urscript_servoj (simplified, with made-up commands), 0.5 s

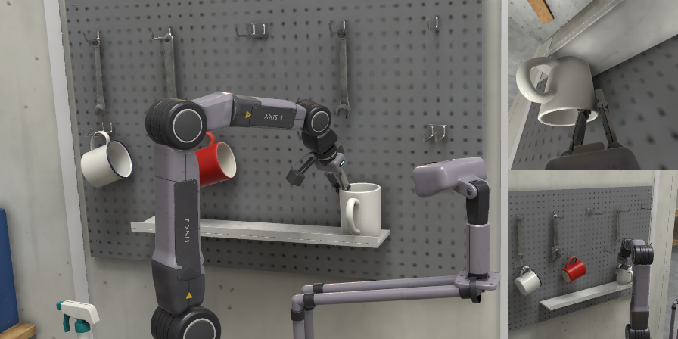R joints 33 -3 105 10 49 -19, 344 -189 1383, 48 -15 -86, 30 95 0, 6. Camera -1216 -679 1791, 90 39 -21, 39 -92 -6
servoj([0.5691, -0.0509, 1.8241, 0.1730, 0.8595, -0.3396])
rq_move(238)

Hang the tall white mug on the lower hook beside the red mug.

servoj([0.6001, -0.1054, 1.7594, 0.2010, 1.0033, -0.4641])
rq_move(255)
